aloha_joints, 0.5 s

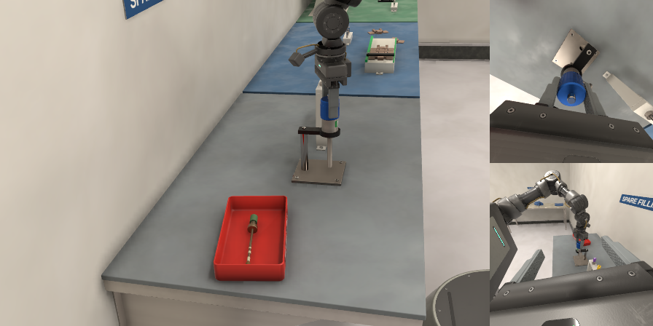R joints 66 71 -32 137 -33 23 -87, 396 -176 444, 21 97 -15, 96 -16 24, 110. L joints 119 20 -126 100 -61 22 7, 540 192 173, 0 0 -100, 34 -94 0, 44. Torso joints 719. Camera 437 1433 662, 22 -87 -45, -97 -22 -6
[2.079, 0.355, -2.196, 1.754, -1.058, 0.391, 0.123, 0.40, 1.156, 1.232, -0.552, 2.385, -0.577, 0.403, -1.519, 1.00, 0.719]

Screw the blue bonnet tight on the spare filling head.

[2.086, 0.345, -2.212, 1.748, -1.045, 0.401, -0.989, 0.31, 1.152, 1.235, -0.552, 2.385, -0.574, 0.404, -1.521, 1.00, 0.720]
